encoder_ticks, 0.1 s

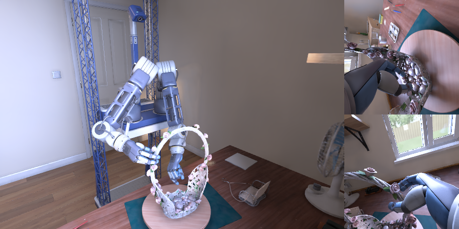R joints 7 57 -44 103 -59 -87 116, 750 -321 325, 39 82 -42, 90 -43 0, 38, tips 12 11 104, 21 60 105, 5 63 105, -8 34 52. L joints -36 58 -9 97 -48 -17 -5, 719 -173 137, 41 23 -88, -20 97 16, 14, tips 12 -21 104, 13 -57 106, 5 -37 62, -8 -34 56. Torso joints 643. Camera 1270 -669 678, -74 61 -30, 64 77 0
2132,2697,1548,3221,1377,1057,3373,38,12,11,104,21,60,105,5,63,105,-8,34,52,1640,2702,1951,3150,1506,1860,1991,14,12,-21,104,13,-57,106,5,-37,62,-8,-34,56,643

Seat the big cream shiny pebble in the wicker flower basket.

2142,2695,1545,3218,1367,1052,3377,45,13,11,104,20,68,105,5,68,105,-8,34,55,1556,2644,1875,3291,1604,1785,1938,14,13,-21,105,13,-58,106,5,-37,62,-8,-34,56,643
